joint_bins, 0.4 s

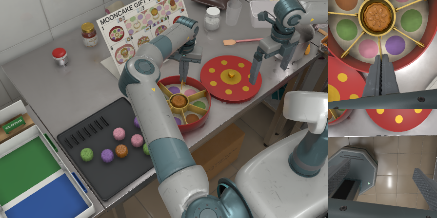R joints 109 59 -88 130 -71 97 -107, 440 -283 248, 0 0 -100, 0 -100 0, 128. L joints 98 -3 -109 61 -74 77 20, 686 -91 89, 0 0 -100, 66 75 0, 1. Torso joints 708. Camera -117 444 1159, 53 -29 -80, -49 -87 0

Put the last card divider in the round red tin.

128 128 128 128 128 128 128 255 127 128 124 128 131 124 125 1 128
